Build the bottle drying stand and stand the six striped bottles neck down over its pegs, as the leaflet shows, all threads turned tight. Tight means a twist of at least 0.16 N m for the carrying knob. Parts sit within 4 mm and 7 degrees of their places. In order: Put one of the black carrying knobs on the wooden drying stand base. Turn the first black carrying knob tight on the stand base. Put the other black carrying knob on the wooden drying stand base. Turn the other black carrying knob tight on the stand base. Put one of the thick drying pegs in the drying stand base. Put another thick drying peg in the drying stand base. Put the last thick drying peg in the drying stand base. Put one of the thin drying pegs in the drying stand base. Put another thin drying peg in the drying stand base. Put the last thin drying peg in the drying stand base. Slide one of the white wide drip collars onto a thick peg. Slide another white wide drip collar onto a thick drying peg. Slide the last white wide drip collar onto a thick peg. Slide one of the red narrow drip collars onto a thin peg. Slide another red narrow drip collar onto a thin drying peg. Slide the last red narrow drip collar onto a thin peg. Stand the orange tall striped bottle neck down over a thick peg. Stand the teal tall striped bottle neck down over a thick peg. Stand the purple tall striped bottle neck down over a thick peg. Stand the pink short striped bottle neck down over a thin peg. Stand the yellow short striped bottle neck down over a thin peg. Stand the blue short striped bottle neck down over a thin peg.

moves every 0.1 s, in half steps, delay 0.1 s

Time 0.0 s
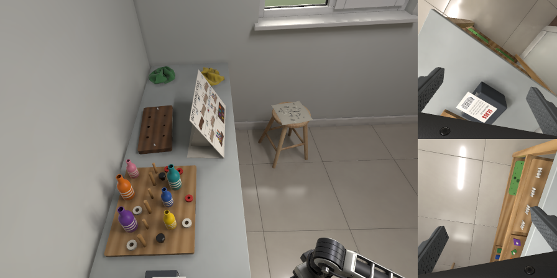C546 R566712299500600500408500461110e626667261 L478687254500600500408500461110e459646186

hold
R500496500 L500496500
R500488500e500488500 L500488500e500488500
R500478500e500476500 L500478500e500476500
R500468500e500466500 L500468500e500466500
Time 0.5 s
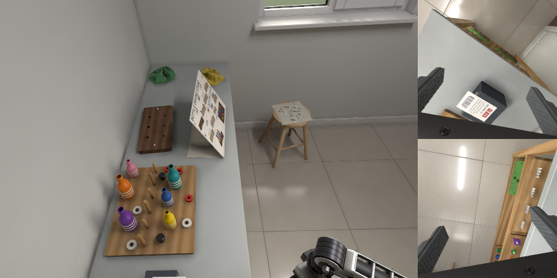C546 R566710299500600500408500461110e626667261 L478685254500600500408500461110e459645186

R500458500e500462500 L500458500e500462500
R500448500e498456499 L500448500e502456501
R500452500e498456499 L500452500e502456501
R500454500e500456500 L500454500e502458501
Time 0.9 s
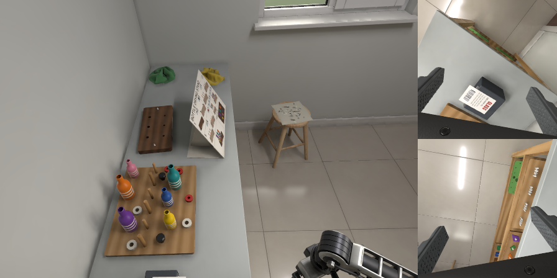C546 R566699299500600500408500461110e626656261 L478674254500600500408500461110e459634186

R500458500e500458500 L500458500e500458500
R500458500e500458500 L500458500e500458500
R500462500e500460500 L500462500e500460500
R500460500e500460500 L500460500e500460500
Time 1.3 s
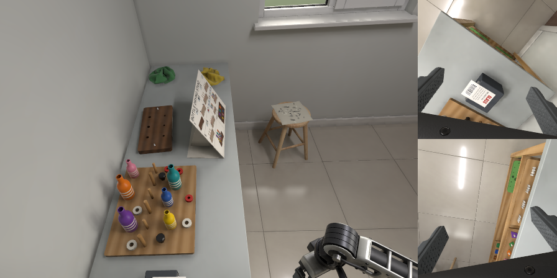C546 R566690299500600500408500461110e626647261 L478665254500600500408500461110e459625186

R500462500e500460500 L500462500e500460500
R500460500e500460500 L500460500e500460500
R500460500e500460500 L500460500e500460500
R500462500e500460500 L500462500e500460500
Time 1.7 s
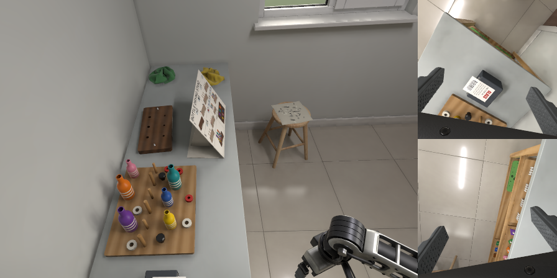C546 R566681299500600500408500461110e626638261 L478656254500600500408500461110e459616186

R500462500e500462500 L500462500e500460500
R500460500e500460500 L500460500e500460500
R500458500e500460500 L500458500e500460500
R500460500e500460500 L500460500e500460500
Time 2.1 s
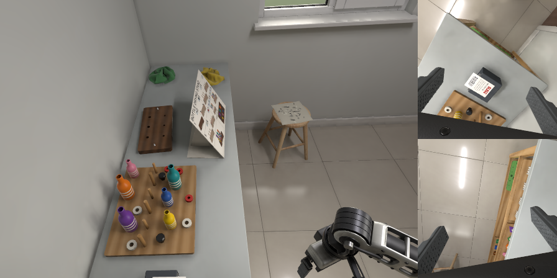C546 R566672299500600500408500461110e626629261 L478647254500600500408500461110e459607186

R500462500e500460500 L500462500e500460500
R500462500e500460500 L500462500e498460499
R500468500e502462501 L500468500e496462499
R500478500e502470501 L500478500e496468500
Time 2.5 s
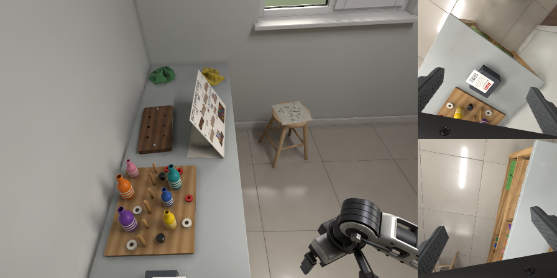C546 R566665299500600500408500461110e626622261 L478640254500600500408500461110e459601186

R500490500 L500490500e498484499
hold
hold
hold
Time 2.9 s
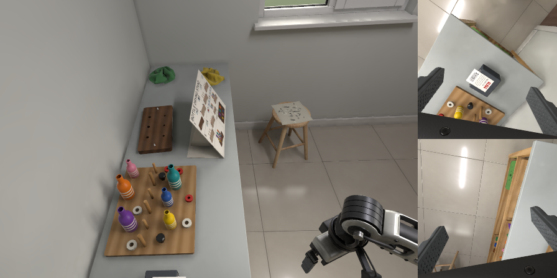C546 R566663299500600500408500461110e626619261 L478638254500600500408500461110e459597186

hold
hold
B500500497
B500500491
B500500483
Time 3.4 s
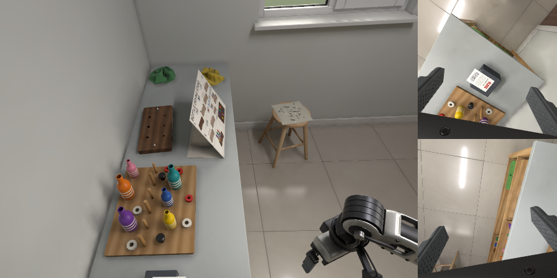C546 R566663299500600500408500462110e626618261 L479638254500600500408500462110e459597186

B500500474
R502500501 B500500466
L502498501 B500500458
R502500501 B500500451
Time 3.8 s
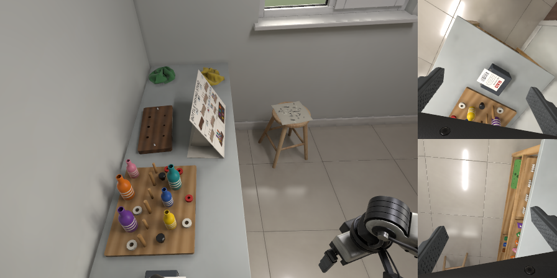C546 R581663298500600500404500471110e637619253 L489638262500600500404500471110e462597197

L502500500 B500500445
R502500498 B500500439
B500500434
L502500500 B500500429
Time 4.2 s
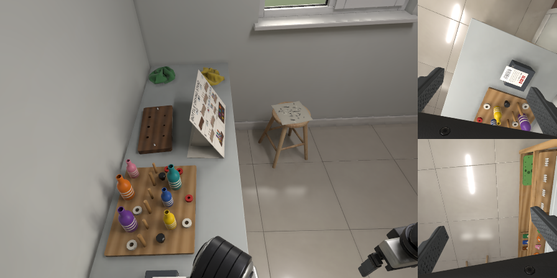C546 R602663292500600500401500487110e648619242 L506638272500600500401500487110e468597209

B500500425
B500500422
B500500420
B500500418
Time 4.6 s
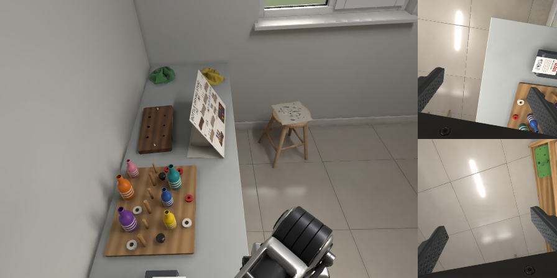C546 R635663277500600500401500513110e668619213 L537638282500600500401500513110e485597233

B500500418
R502500500 B500500418
B500500419
B500500421
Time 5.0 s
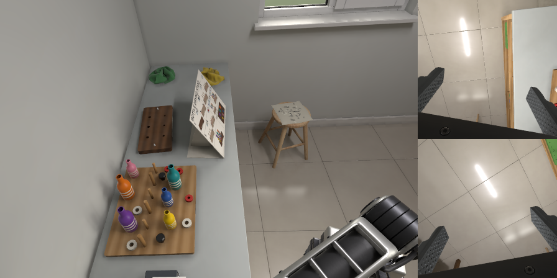C546 R661663254500600500407500537110e677619185 L567638284500600500407500537110e506597249

B500500425
B500500429
R498498501 B500500433
B500500438
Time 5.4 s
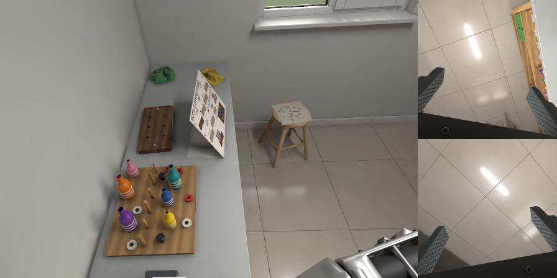C546 R679663230500600500417500556110e680619158 L594638279500600500417500556110e526597259

B500500443
B500500450
L499500501 B500500457
R499500501 B500500465
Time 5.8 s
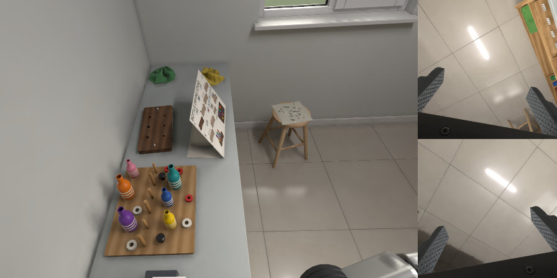C546 R688663210500600500427500569110e678619140 L612638272500600500427500569110e542597263

B500500473
B500500481
R499500501 L499500501 B500500489
R500500503
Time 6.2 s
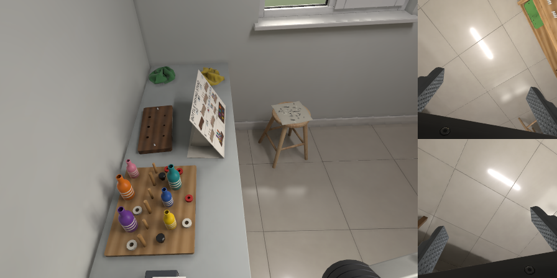C546 R691663202500600500432500573110e676619132 L619638269500600500432500573110e548597264

B505500504
B512500510
B519500515
B525500520
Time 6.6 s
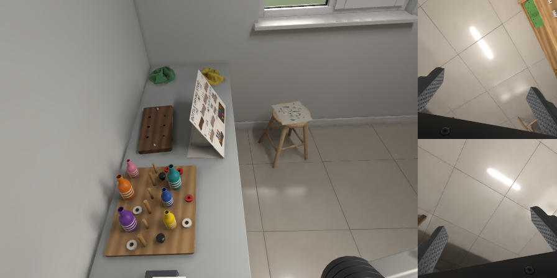C546 R693663209500600500430500571110e680619139 L619638274500600501430500571110e549597267

B531501525
R499500501 L499500501 B537501530
B543502535
R500502503 B548502539
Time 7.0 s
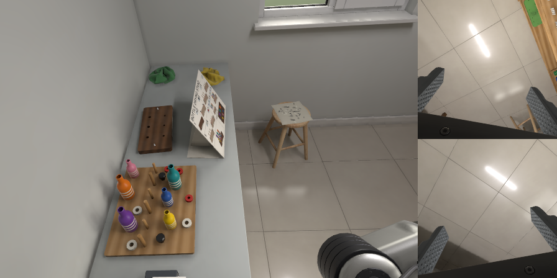C546 R699663232500600500424500565110e692618161 L619638290500600501424500565110e550597277

B552502543
B557502547
L498500501 B561503550
R500500503 B564503552
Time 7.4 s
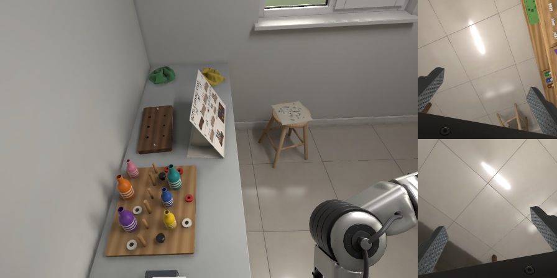C546 R704663264500600500417500555110e704619187 L618638311500600501417500555110e551597288

B567503555
B569504557
B571504558
B572504559
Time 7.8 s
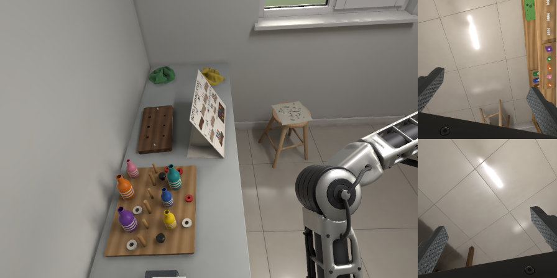C546 R705663309500600500408500540110e717618233 L612638341500600500408500540110e549597306

B573504559
B572504559
B571504558
B569504557
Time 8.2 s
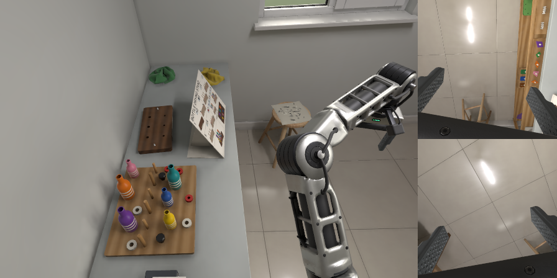C546 R695663362500600500402500521110e723618296 L598638375500600500402500521110e542597330

B567503556
B565503553
B562503550
B558503547
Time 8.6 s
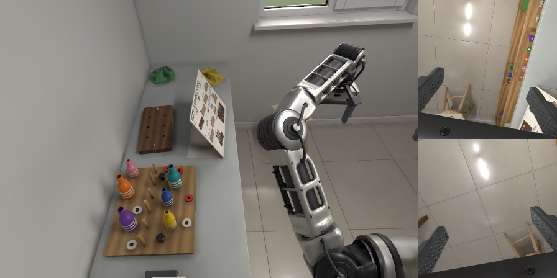C546 R682663398500600500400500507110e720618332 L584638397500600500400500507110e536597343

B553502544
B548501540
B543501536
B538501531
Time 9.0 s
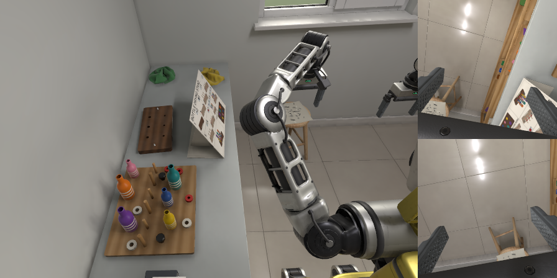C546 R664663432500600500400500492110e709618376 L567638416500600500400500492110e527597358

B532501526
L502500498 B526501521
R502500498 B520500516
R502500498 B513500511
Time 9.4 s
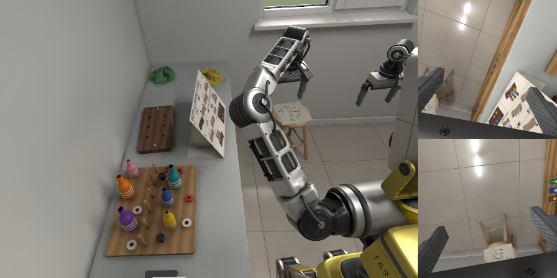C546 R655663445500600500401500486110e704618391 L559638424500600500401500486110e523597363

L502498500 B506500505
hold
hold
hold
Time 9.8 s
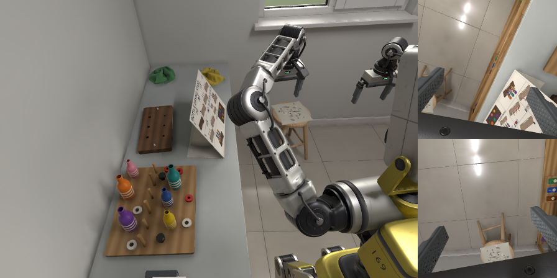C546 R653663448500600500401500485110e702619396 L557638425500600500401500485110e521597364

R500500500
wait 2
E504500
E522502
E552506
E586510
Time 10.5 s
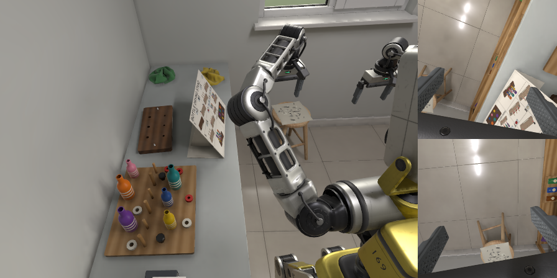C546 R653663448500600500401500485110e702619396 L557638426500600500401500485110e521597365

E614512
E630514
E631514
E617513
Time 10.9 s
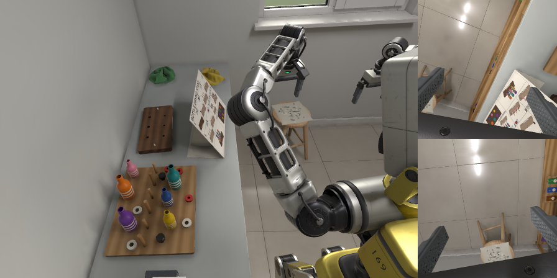C546 R653663448500600500401500485110e702619396 L557638426500600500401500485110e521597365

E588509
E552505
hold
hold
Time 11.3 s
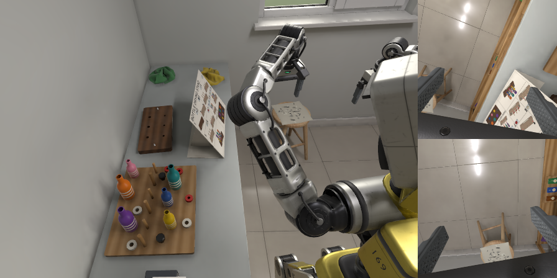C546 R653663448500600500401500485110e702619396 L557638426500600500401500485110e521597365

hold
hold
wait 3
L498502501500498500500
L496504500500494500500
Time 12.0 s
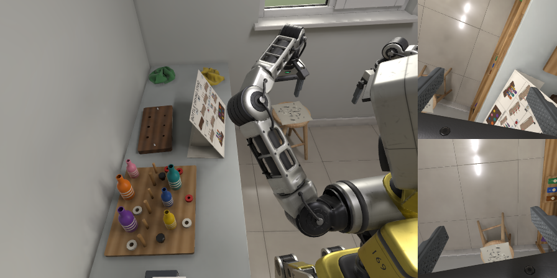C546 R653663448500600500401500485110e702619396 L557638426500600500401500485110e521597365

L488506500502490499500
L484508501502484499500e480512498
L479510501502478496500e476518499
L473514502502472496500e472520496
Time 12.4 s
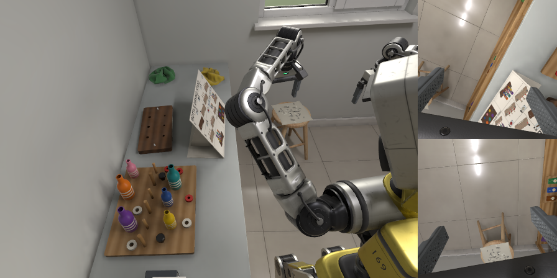C546 R653663448500600500401500485110e702618396 L555639426500600501403500477110e519598364

L469518503502466496500e468524494
L464520503504460495500e464526491
L459522502504456495500e459530487
L455522499506452494500e457532484
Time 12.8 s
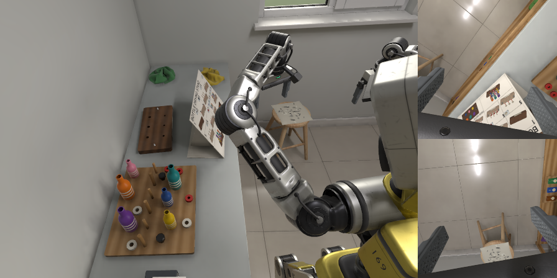C546 R653663448500600500401500485110e702619396 L547643426503600504414505450110e510604362

L450526498506446494500e455538481
L445526499507442493500e453542477
L442528498507438493500e454544474
L438528494509432492500e452546468
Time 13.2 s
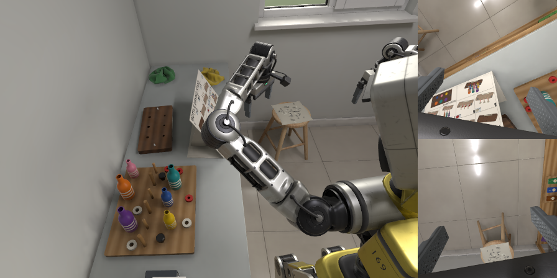C546 R653663448500600500401500485110e702619396 L536649426505599511442512420110e500613357

L434530491510428489500e454548463
L430528489510424489500e457548456
L427528484512422488500e459552452
L425526481513420487500e462550446
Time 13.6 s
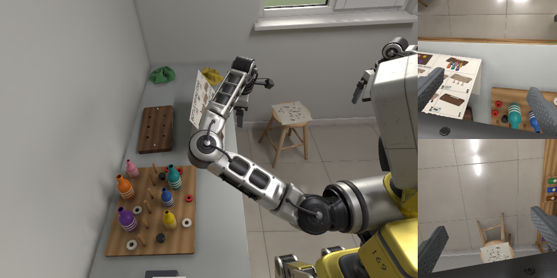C546 R653663448500600500401500485110e702619396 L521655424503598521494521403110e490624348

L420524477515418486500e467546443
L419522472516416488500e471546438
L419520468518414487500e475544433
L416516462519414486500e480540430
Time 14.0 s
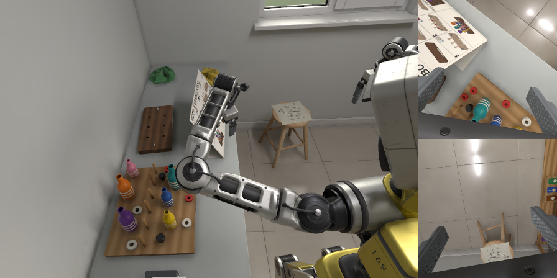C546 R653663448500600500401500485110e702619396 L506660419497595532547529417110e485632338

L417512457520416487500e486536431
L419510451523418488500
L421504448526420489500
L423500444527422490500
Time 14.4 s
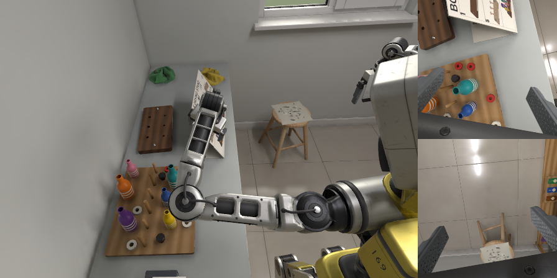C546 R653663448500600500401500485110e702619396 L486663408481589542591532475110e482642318

L429496442528426492500
L434492442528430492500
Re500500500 L439490439527436495500e512510439
L444488440527440498500e511504442
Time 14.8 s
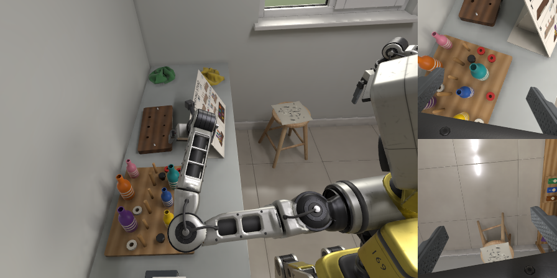C546 R653663448500600500401500485110e702619396 L472662397464582545593526526110e483645307

L451484443527446498500e512502448
L458482446528452499500e515502448
L464482449524456501500e514500454
L472482454522462501500e514498461
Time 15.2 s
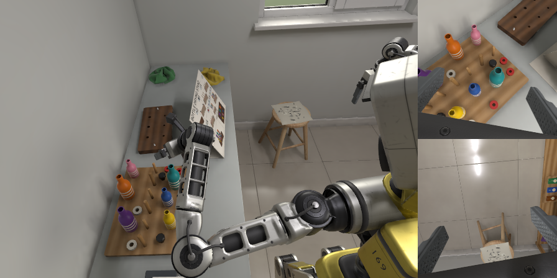C546 R653663448500600500401500485110e702619396 L461659385447573543574515566110e486646295

L476484461520468502500
L479486466517474501500
L483488473513482502500
L490490480508486502500
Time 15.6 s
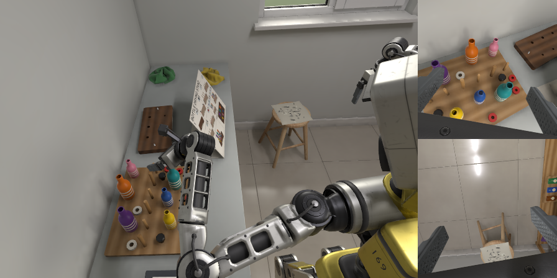C546 R653663448500600500401500485110e702619396 L455655375435566539553503585110e489646287

L495494489506490501500e503494489
L498498497
hold
hold
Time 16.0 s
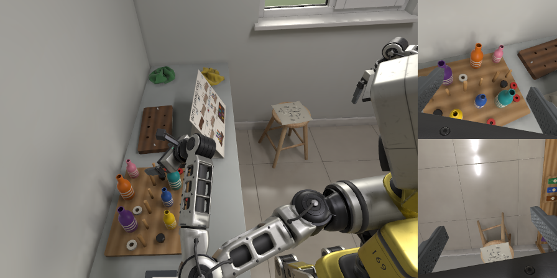C546 R653663448500600500401500485110e702619396 L454653373433564537548500587110e490645285

L499504498500500500460
L495520489498504497460
L491542477495506491460
L484566463490508487500
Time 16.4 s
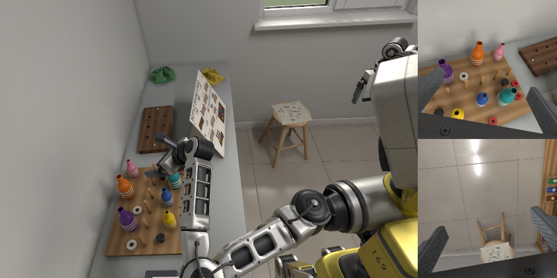C546 R653663448500600500401500485110e702619396 L454657371435566538550500587110e491645284

L481584453488512484500
L479592450487514482463e532508457
L480594449487514482500e528508466
L480592449487512482500e524506471
